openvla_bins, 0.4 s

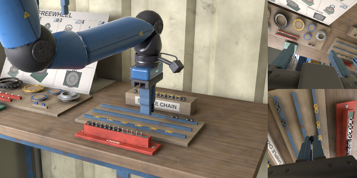R 36 53 988, 0 95 32, -45 28 -85, 10. L -265 -250 1164, 0 95 31, 95 10 -29, 94. Base. Camera 420, 0 -95 -31

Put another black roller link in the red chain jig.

91 145 73 129 130 128 16 128 128 128 128 128 128 255 128 128 128
